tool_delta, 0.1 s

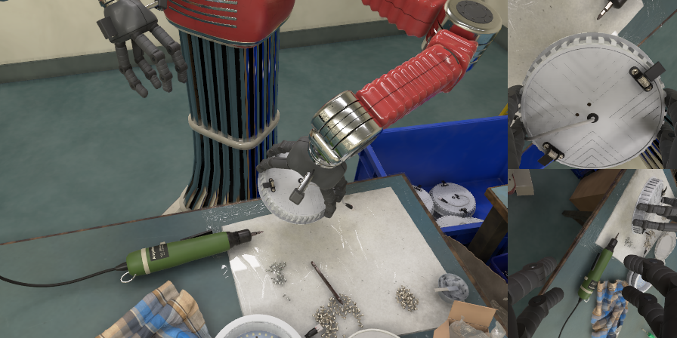R -172 434 654, 38 87 -32, 70 -50 -51, 67, tips 18 -43 147, 18 40 147, -18 40 147, -18 -40 147. L 81 580 541, -17 90 40, -82 -35 44, 126, tips 19 75 146, 18 -74 146, -18 -74 146, -18 75 145. Camera 689, -1 71 71, 100 1 0

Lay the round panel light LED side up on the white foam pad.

R509523503488499502488t500505499i500486498m500486498r500514498 L500512487489495486492t500471506i500545505m500545505r500455506
